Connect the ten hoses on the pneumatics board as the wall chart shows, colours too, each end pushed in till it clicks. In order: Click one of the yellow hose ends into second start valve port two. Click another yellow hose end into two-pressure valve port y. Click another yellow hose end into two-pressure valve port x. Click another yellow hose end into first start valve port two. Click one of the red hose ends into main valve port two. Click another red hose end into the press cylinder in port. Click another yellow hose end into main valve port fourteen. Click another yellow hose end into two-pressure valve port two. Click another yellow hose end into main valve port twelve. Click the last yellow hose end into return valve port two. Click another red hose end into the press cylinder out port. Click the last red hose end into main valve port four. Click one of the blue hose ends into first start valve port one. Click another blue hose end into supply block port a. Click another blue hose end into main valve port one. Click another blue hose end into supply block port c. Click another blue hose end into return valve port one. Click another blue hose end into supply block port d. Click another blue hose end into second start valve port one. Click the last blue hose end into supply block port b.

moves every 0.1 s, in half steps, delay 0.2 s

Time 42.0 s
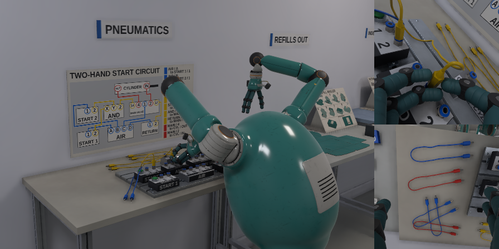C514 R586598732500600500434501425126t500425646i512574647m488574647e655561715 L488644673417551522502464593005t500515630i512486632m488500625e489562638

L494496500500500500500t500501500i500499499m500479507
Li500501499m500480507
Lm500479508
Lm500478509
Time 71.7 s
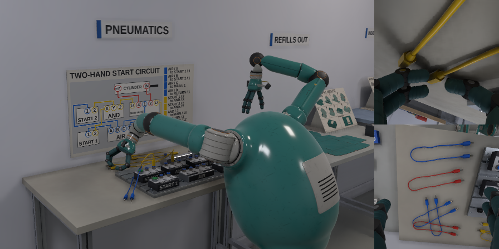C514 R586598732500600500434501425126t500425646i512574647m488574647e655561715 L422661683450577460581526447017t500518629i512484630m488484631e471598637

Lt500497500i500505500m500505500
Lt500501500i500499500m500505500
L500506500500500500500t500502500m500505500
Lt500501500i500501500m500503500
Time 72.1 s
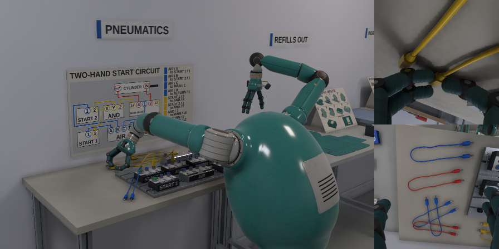C514 R586598732500600500434500425126t500425646i512574647m488574647e655561715 L422661683449577461581526447009t500515629i512489631m488490631e471598637

Lt500492497i500507497m500505497
Lt500485491i500513493m500509493
Lt500481487i500516490m500513491
Lt500484488m500509494
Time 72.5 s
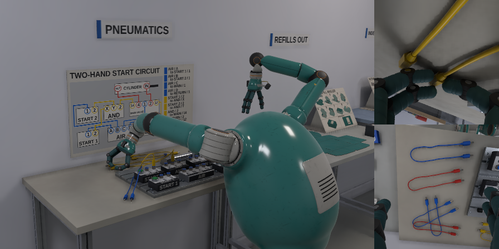C514 R586598732500600500434501425126t500425646i512574647m488574647e655561715 L422661683449577461581526448006t500514629i512489630m488494630e471598637

Lt500483489i500519490m500507497
hold
Li500520489m500506497
Lt500483488i500521488m500507496
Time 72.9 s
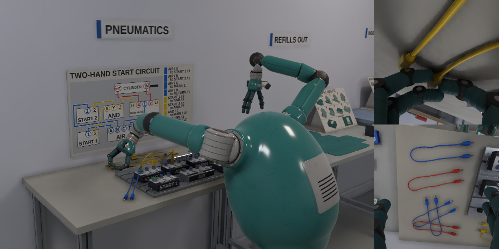C514 R586598732500600500434501425126t500425646i512574647m488574647e655561715 L422661683449577461581527448000t500511628i512488630m488502625e471598637

hold
L499500502
L499492502
L500480500
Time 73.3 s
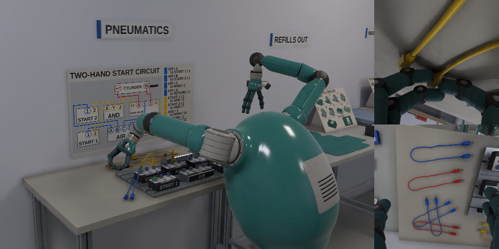C514 R586598732500600500434501425126t500425646i512574647m488574647e655561715 L422661683449577461581527448000t500510629i512488631m488503626e471598637

L500468500t500485490i500520489m500504497
L500458500t500488493i500517491m500502499
L500448497502498501500t500492496i500514494m500499501
L501438498511490509500t500492495i500514493
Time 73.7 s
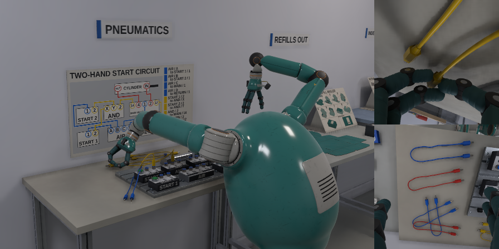C514 R586598732500600500434501425126t500425646i512574647m488574647e655561715 L422657684449577461581526447000t500510629i512488631m488503626e471595636

L507436498521478518500
L511438496529470525500
L514442496535466527500
L519442493539464528500
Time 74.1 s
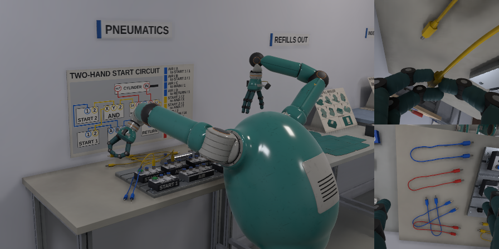C514 R586598732500600500434501425126t500425646i512574647m488574647e655561715 L422645683447576463583536457000t500511630i512489632m488502627e470587633

L525444490540462527500
L532448488540462527500
L537452487543462526500
L543454484546462526500
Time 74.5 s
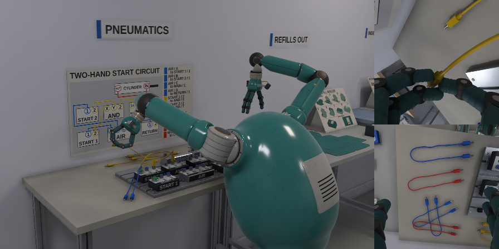C514 R586598732500600500434500425126t500425646i512574647m488574647e655561715 L426632682441575470579560493000t500511630i512489632m488502627e467576626

L547458482546462523500
L551466480546464523500t500489493i500515491m500502498
L554472480547464522500t500488492i500517490m500503498e502468473
L557478480548464520500t500486490i500519489m500505497e511460478
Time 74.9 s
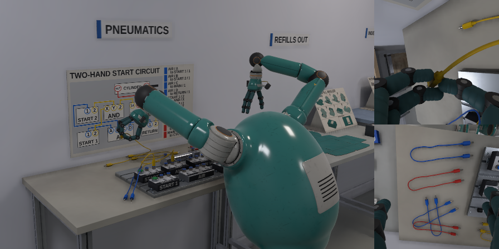C514 R586598732500600500434500425126t500425646i512574647m488574647e655561715 L435622678434572477563569535000t500511630i512489632m488502627e466567618

L558482478550464519500t500484489i500520488m500506496e519456484
L561490478551464517500t500483487i500521486m500507495
L559494477552466516500t500482486i500522485m500507494
L558500478551466514500t500481486i500523485m500508494
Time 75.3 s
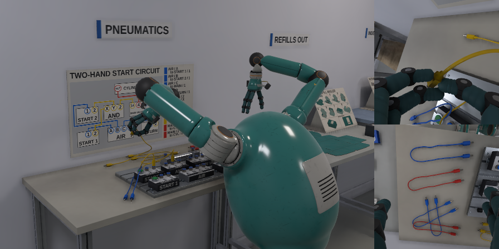C514 R586598732500600500434500425126t500425646i512574647m488574647e655561715 L446617674429568484542560568000t500511630i512489632m488502627e468559613

L561508478554466514500
L559516480554468514500e512488508
L557520480553470511500e525478514
L552528482553470509500e524484521
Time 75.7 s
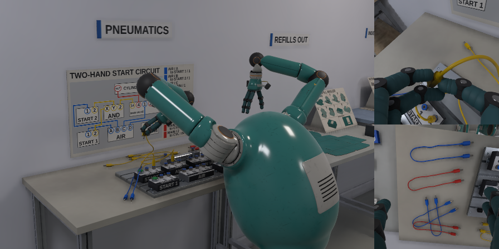C514 R586598732500600500434501425126t500425646i512574647m488574647e655561715 L458616669424564492516531594000t500510630i512488632m488503627e469556611

L546534484550472509500e515500526
L533540486547474506500e508512528
L525542490540478505500e512508529
L518542494527486502500t500483487m500507495e518502528
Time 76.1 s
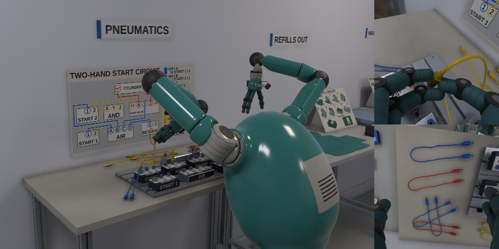C514 R586598732500600500434501425126t500425646i512574647m488574647e655561715 L471622665419559501492487599000t500510630i512488632m488503627e473554615

L511542496514494502500t500484489i500521487m500505496e515506526
L504526498t500488492i500519489m500503498
L501510498501498498500t500491495i500516492m500500499
Li500516491
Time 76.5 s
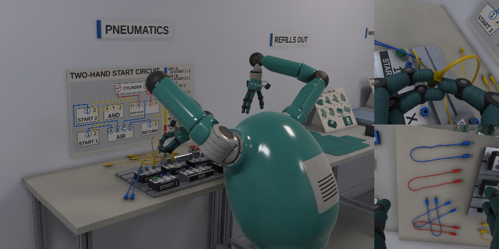C514 R586598732500600500434501425126t500425646i512574647m488574647e655561715 L475630663417556505482467593000t500510630i512488632m488503627e476555622

L500500500500500500500m500500499
hold
hold
hold
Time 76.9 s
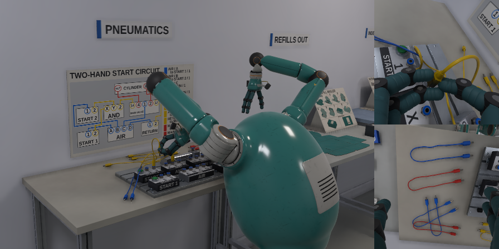C514 R586598732500600500434501425126t500425646i512574647m488574647e655561715 L475632663417556505481465592000t500511630i512489632m488502627e476556622

hold
hold
hold
hold
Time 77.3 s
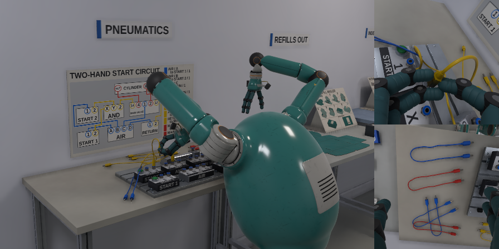C514 R586598732500600500434501425126t500425646i512574647m488574647e655561715 L475632663417556505482465592000t500511631i512489632m488502627e476556622

hold
hold
hold
hold
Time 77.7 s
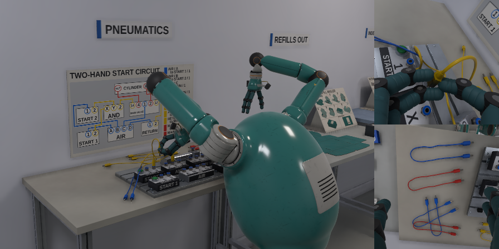C514 R586598732500600500434501425126t500425646i512574647m488574647e655561715 L475632663417556505482465592000t500511631i512489632m488502627e476556622

hold
hold
hold
hold
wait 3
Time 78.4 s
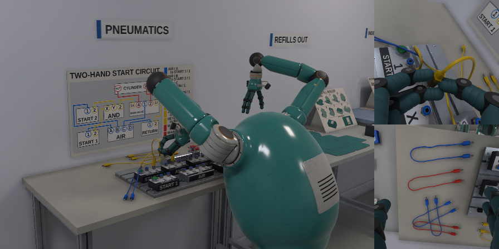C514 R586598732500600500434501425126t500425646i512574647m488574647e655561715 L475632663417556505482465592000t500511631i512489632m488502627e476556622

hold
hold
hold
hold
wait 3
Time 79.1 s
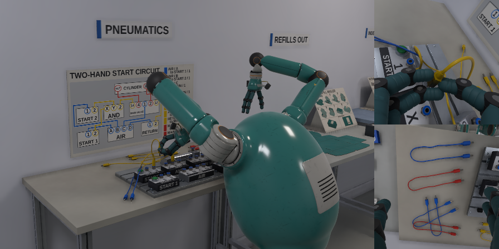C514 R586598732500600500434501425126t500425646i512574647m488574647e655561715 L475632663417556505482465592000t500511631i512489632m488502627e476556622

hold
hold
hold
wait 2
L512504508503498503500
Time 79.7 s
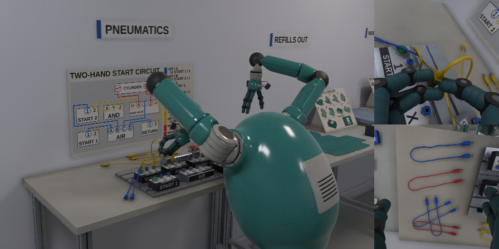C514 R586598732500600500434501425126t500425646i512574647m488574647e655561715 L475632663417556505482465592000t500511631i512489632m488502627e476556622

L524508515505498504500
L528516519503498505500
L525522516
L518522513e522510529
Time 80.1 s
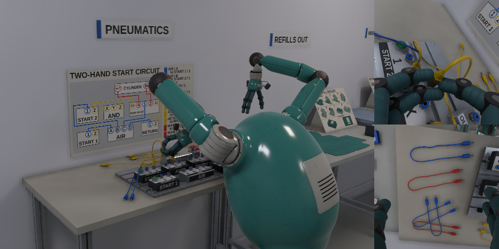C514 R586598732500600500434501425126t500425646i512574647m488574647e655561715 L479633665416554505481463591000t500511631i512489632m488502627e478557625

L509520508502500501500e522502521
L505520504e518498516
L502518501e514500512
L500514500e508498506
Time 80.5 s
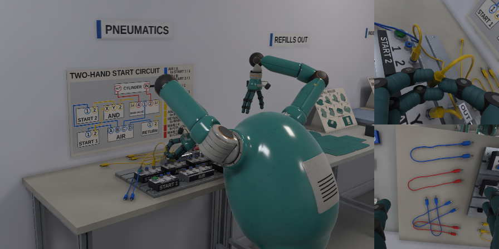C514 R586598732501600500434501425126t500425646i512574647m488574647e655561715 L482638667415553505481462591000t500511631i512489632m488502627e483559632

L500514500
L500512500
L500512500
L500512500
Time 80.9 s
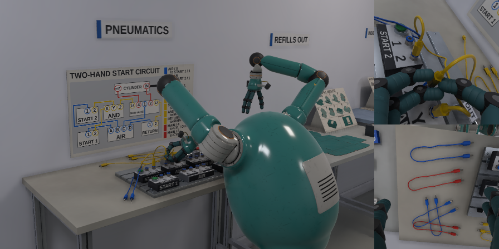C514 R586598732500600500434501425126t500425646i512574647m488574647e655561715 L482642668415553505482462591000t500511631i512489632m488502627e485560634

L500514500i500517489m500502499
Lt500488493i500518488m500503498
L498508499t500486491i500520487m500505497
Lt500485490i500521486m500506496
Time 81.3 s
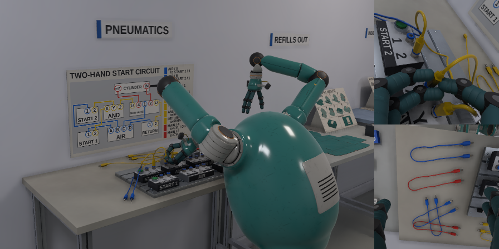C514 R586598732500600500434501425126t500425646i512574647m488574647e655561715 L482643668415553505482462591000t500511630i512489632m488502627e485561635

Lt500483488i500522484m500507494
Lt500481486i500523483m500508493
hold
Li500524483
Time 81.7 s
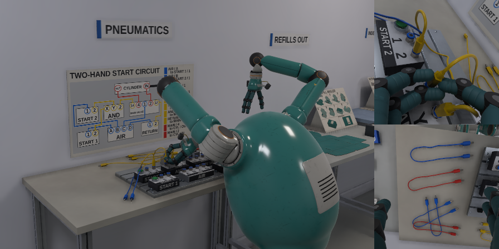C514 R586598732500600500434501425126t500425646i512574647m488574647e655561715 L482644668415553505482462591000t500510630i512489632m488503627e485562636

hold
hold
hold
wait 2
L500502500t500490494i500513493m500504497
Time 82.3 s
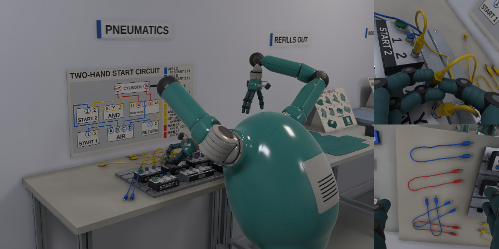C514 R586598732500600500434501425126t500425646i512574647m488574647e655561715 L482644668415553505482462591000t500510630i512489632m488504627e485562636

L500500500500500500500t500500499i500501500m500501500
Lt500502500i500499500m500498500
Lt500503500i500497500m500497500
L499500502498500487500t500504500i500496500m500495500
L496500502495502475500t500507500i500493499m500487501
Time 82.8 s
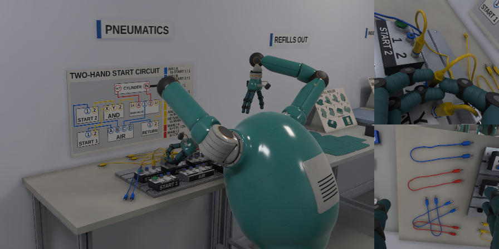C514 R586598732500600500434501425126t500425646i512574647m488574647e655561715 L482644668415553505482462591000t500512630i512488633m488503627e485561636

L494500500496502471500t500508499i500492498m500482502
L497500500495500472500t500504499i500495498m500485502
L500500500497500482500i500499499m500488502
L500500500i500501500m500492502
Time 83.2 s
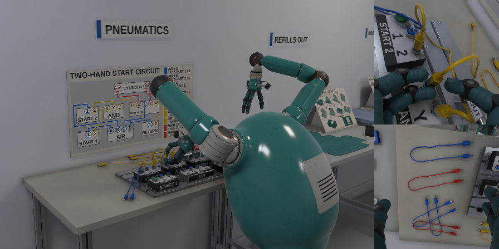C514 R586598732500600500434500425126t500425646i512574647m488574647e655561715 L482644668425567504476468592018t500520630i512481631m488489628e479560629

Lm500497501
Li500501500m500500501
hold
hold
hold
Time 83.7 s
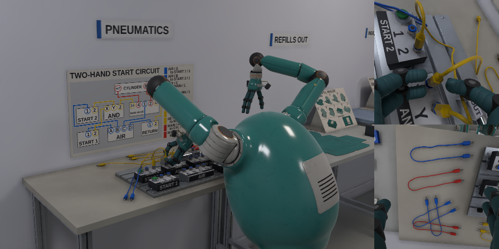C514 R586598732500600500434501425126t500425646i512574647m488574647e655561715 L482644668429571503475470592022t500520629i512481631m488481630e476560626

hold
hold
hold
hold
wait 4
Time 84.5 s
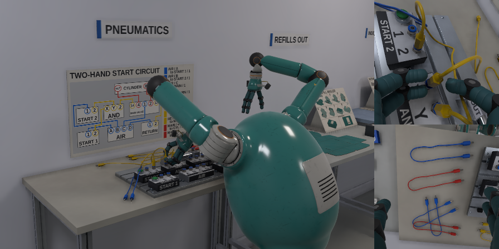C514 R586598732500600500434501425126t500425646i512574647m488574647e655561715 L482644668429570503475470592022t500520629i512481631m488481631e476560626

L500500500498510499500
L498500499497520500500
L498500499500524500500
L498500499500522500500
L498500499500514500500
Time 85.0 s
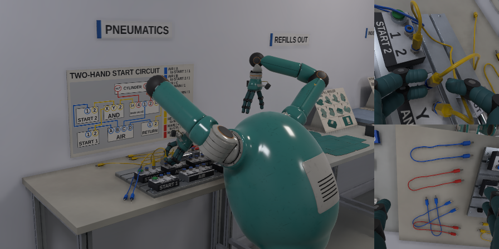C514 R586598732500600500434500425126t500425646i512574647m488574647e655561715 L482644668430571507479471593022t500520629i512481631m488481631e475559624

L500500500
hold
hold
hold
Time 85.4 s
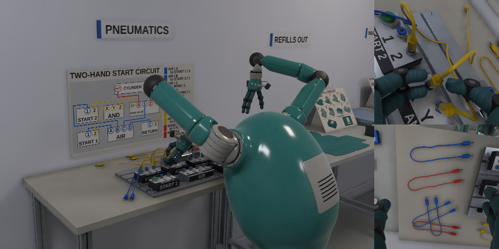C514 R586598732500600500434500425126t500425646i512574647m488574647e655561715 L481644668431571516492471595022t500520629i512481631m488481631e474559622

Lt500498500i500502500m500503500
Lt500495500i500505500m500505500
Li500505500m500505500
Lt500496500i500505500m500505500
Lt500497500i500505500m500499500
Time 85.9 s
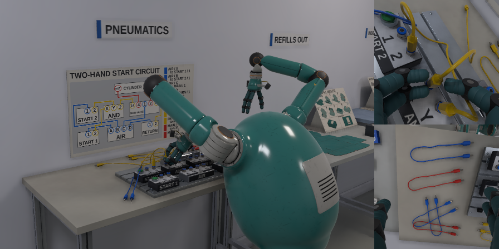C514 R586598732500600500434501425126t500425646i512574647m488574647e655561715 L481644668431571516492471595016t500517629i512484631m488484631e474559622

Lt500497500i500505500m500499500
Lt500502500i500505500
Lt500496497i500504497m500506497
Lt500489492i500509494m500512494
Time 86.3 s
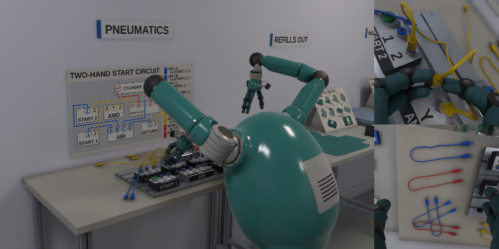C514 R586598732500600500434501425126t500425646i512574647m488574647e655561715 L481644668431571516492471595011t500514630i512488631m488484631e474559622

Lt500484489i500512492m500515492
Lt500484489i500513492m500515492
Li500514491m500516491
hold
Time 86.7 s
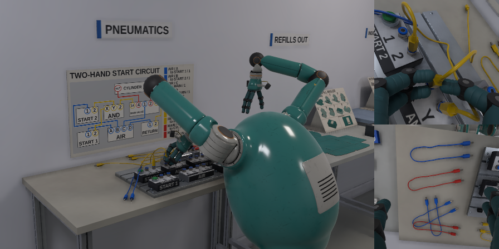C514 R586598732500600500434501425126t500425646i512574647m488574647e655561715 L481644667431571515492471595007t500512628i512490630m488486630e474559622

hold
hold
hold
hold
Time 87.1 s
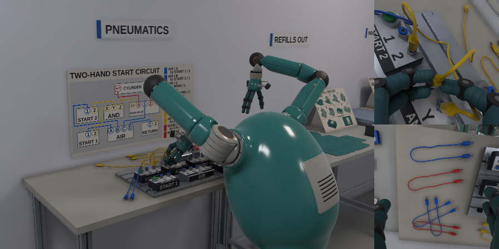C514 R586598732500600500434501425126t500425646i512574647m488574647e655561715 L482644667431571515492471595007t500512628i512490630m488486630e474559622

L499500502
L500502500
L500506500
L500510503
L500516503e505504510
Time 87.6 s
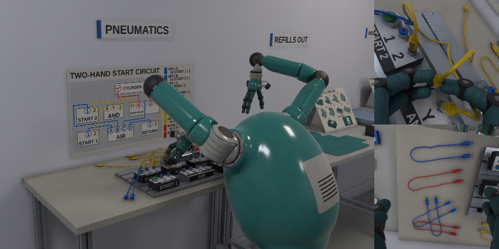C514 R586598732500600500434501425126t500425646i512574647m488574647e655561715 L482644667431571515492471595007t500512628i512490630m488486630e474559622

L499520502
L499522502
L499524502t500483489i500515492m500516493
L499522502
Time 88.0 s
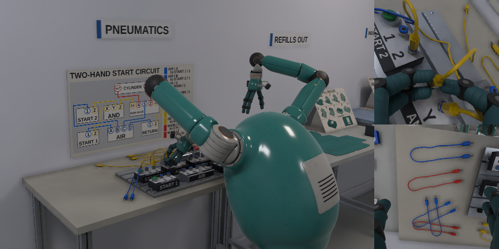C514 R586598732500600500434501425126t500425646i512574647m488574647e655561715 L482645667430570516492471595007t500512628i512490630m488487628e474559623

hold
hold
L499506502
L499500502
L497498503
